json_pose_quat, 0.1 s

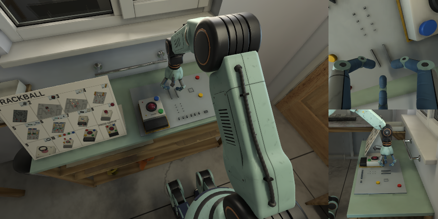R 561 -21 66, -1 0 -100, 80 60 -1, 38, tips 0 -27 132, 24 13 132, -24 13 132. Base. Head -17 57. Camera 46 189 698, 52 -16 -84, -30 -95 0
{"arm": {"position": [0.561, -0.021, 0.066], "rotation": [0.006, -0.449, -0.894, 0.001], "gripper": 0.038, "thumb": [0.000, -0.027, 0.132], "index": [0.024, 0.013, 0.132], "middle": [-0.024, 0.013, 0.132]}, "base": [0.000, 0.000, 0.000], "head": [-0.301, 0.999]}

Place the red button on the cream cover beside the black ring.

{"arm": {"position": [0.581, -0.074, 0.059], "rotation": [0.006, -0.373, -0.928, 0.001], "gripper": 0.039, "thumb": [0.000, -0.028, 0.133], "middle": [-0.025, 0.013, 0.132]}}
